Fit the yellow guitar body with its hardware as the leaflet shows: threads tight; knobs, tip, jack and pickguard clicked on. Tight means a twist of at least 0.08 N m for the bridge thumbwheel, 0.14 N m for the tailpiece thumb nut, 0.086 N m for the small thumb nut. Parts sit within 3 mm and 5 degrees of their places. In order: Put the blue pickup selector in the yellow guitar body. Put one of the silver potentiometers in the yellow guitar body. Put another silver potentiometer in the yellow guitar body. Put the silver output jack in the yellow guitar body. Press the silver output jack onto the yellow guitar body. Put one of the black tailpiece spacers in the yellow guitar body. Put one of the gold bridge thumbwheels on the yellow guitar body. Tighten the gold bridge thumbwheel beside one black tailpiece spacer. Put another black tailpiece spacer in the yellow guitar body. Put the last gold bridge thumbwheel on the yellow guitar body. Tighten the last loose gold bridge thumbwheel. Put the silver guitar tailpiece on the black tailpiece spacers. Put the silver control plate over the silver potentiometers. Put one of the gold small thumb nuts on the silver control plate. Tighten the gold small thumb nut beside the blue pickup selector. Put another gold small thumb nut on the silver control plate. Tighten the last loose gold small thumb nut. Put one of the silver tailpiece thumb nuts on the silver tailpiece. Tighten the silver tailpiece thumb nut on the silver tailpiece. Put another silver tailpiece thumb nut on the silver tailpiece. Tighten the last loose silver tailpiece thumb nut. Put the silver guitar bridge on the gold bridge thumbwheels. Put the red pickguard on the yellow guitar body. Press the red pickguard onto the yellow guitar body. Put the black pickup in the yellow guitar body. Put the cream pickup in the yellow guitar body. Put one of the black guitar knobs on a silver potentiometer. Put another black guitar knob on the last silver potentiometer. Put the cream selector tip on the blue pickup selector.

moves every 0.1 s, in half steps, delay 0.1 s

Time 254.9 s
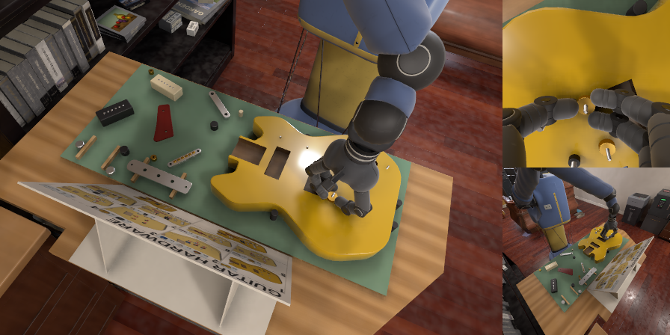C558 R556665334500600500437500578012t500480659i515514660m485513660e513531429

R503498503500520500500i500495497
R503498503500546500500i500494497m500495497
R501498503500580500500
R501498503500602500500
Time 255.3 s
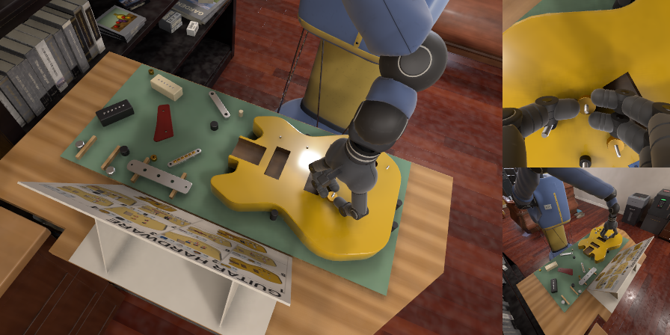C558 R556665334500600500458500591011t500481659i515515660m485514660e511533428

R501498503500608500500
R501498503500608500500
R501498504500608500500e473546486
R501498504500604500500e484530490
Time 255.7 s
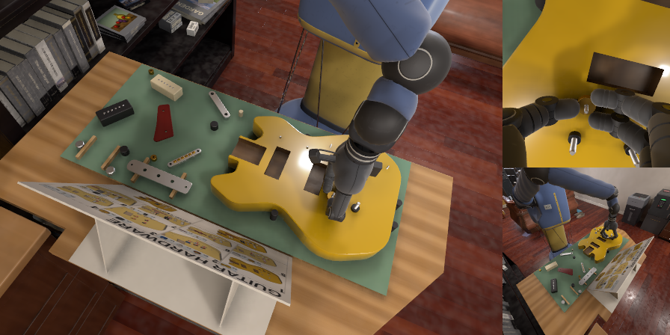C558 R556664334500600500533500594011t500481659i515514660m485514660e504542426

R501498504500594500500
R501498504500590500500e484532490
R501498504500596500500
R501498504500592500500
